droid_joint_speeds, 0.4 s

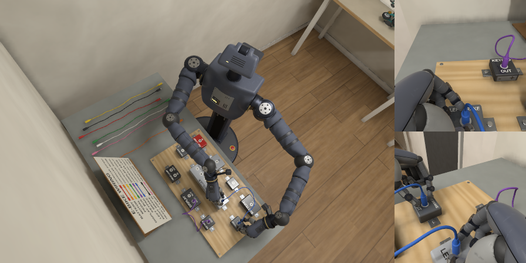R joints 78 -9 -90 67 53 -41 80, 534 301 66, -16 55 -82, 94 35 5, 9, tips 15 30 124, 15 65 126, 7 43 71, -10 41 63, -21 38 58. L joints 66 73 -74 70 129 -50 -15, 581 443 58, -3 -56 -83, -100 7 -1, 11, tips 15 -29 124, 15 -65 125, 7 -44 72, -10 -41 64, -22 -39 59. Torso joints 642. Base. Camera 934 200 1448, -42 -15 -89, -55 83 12

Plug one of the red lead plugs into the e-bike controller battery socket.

[0.33, 0.05, 0.13, 0.13, 0.31, -0.35, -0.01, 0.90, -0.001, -0.003, 0.000, 0.000, 0.000, 0.000, 0.000, 0.000, 0.003, 0.000, 0.000, 0.003, -0.001, 0.002, 0.001, 0.25, 0.06, 0.08, -0.01, -0.15, -0.27, 0.13, 0.89, 0.000, 0.000, 0.000, 0.000, 0.000, 0.000, -0.001, 0.000, 0.002, 0.000, 0.000, 0.002, 0.000, 0.000, 0.000, -0.006, 0.000, 0.000, 0.000]
